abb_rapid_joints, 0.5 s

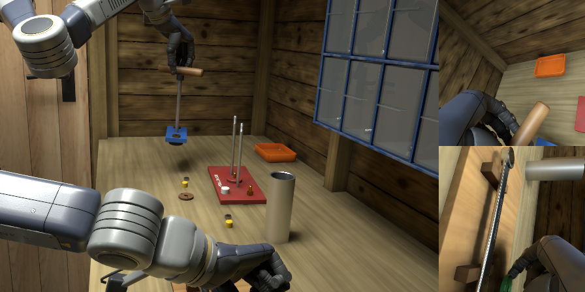R joints 77 40 -78 68 78 -31 -108, 587 -424 28, 62 -41 -67, 55 83 0, 18, tips 15 24 124, 15 69 125, 7 44 67, -10 40 60, -21 41 54. L joints -54 72 63 106 -78 -83 1, 498 235 283, 0 0 -100, -71 -71 0, 19, tips 16 -25 125, 22 -64 124, 5 -54 126, -13 -54 122, -28 -57 109. Torso joints 621. Base. Camera 429 -817 377, 17 95 -27, 99 -16 5
T_ROB_R: MoveAbsJ [76.7,40.4,-78.0,68.3,78.2,-30.5,-107.6], vmax, fine, tool0;
T_ROB_R: g_MoveTo 17.7;
T_ROB_R: Set_thumb [15.1,23.7,124.4];
T_ROB_R: Set_index [15.0,69.1,125.0];
T_ROB_R: Set_middle [6.6,43.7,67.1];
T_ROB_R: Set_ring [-10.0,40.2,59.8];
T_ROB_R: Set_little [-21.2,40.6,54.1];
T_ROB_L: MoveAbsJ [-53.6,71.6,63.2,105.6,-77.8,-82.8,0.7], vmax, fine, tool0;
T_ROB_L: g_MoveTo 18.9;
T_ROB_L: Set_thumb [16.2,-25.0,124.6];
T_ROB_L: Set_index [21.7,-63.7,124.2];
T_ROB_L: Set_middle [5.0,-54.0,126.2];
T_ROB_L: Set_ring [-12.7,-54.1,121.7];
T_ROB_L: Set_little [-27.8,-56.6,109.1];
Set_torso [621.3];
Set_base [0.0,0.0,0.0];

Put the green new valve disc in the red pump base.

T_ROB_R: MoveAbsJ [80.4,41.8,-81.7,79.4,70.3,-34.4,-96.3], vmax, fine, tool0;
T_ROB_R: g_MoveTo 2.7;
T_ROB_R: Set_thumb [15.9,32.5,122.5];
T_ROB_R: Set_index [15.7,62.6,123.7];
T_ROB_R: Set_middle [6.6,43.7,63.1];
T_ROB_R: Set_ring [-9.9,41.2,57.0];
T_ROB_R: Set_little [-21.5,41.7,51.5];
T_ROB_L: MoveAbsJ [-53.6,71.6,63.2,105.6,-77.8,-82.8,0.6], vmax, fine, tool0;
T_ROB_L: g_MoveTo 4.3;
T_ROB_L: Set_thumb [15.9,-37.9,121.6];
T_ROB_L: Set_index [21.7,-63.1,124.5];
T_ROB_L: Set_middle [5.0,-43.0,120.2];
T_ROB_L: Set_ring [-12.7,-54.4,121.7];
T_ROB_L: Set_little [-27.7,-56.5,109.1];
Set_base [0.0,0.1,0.0];
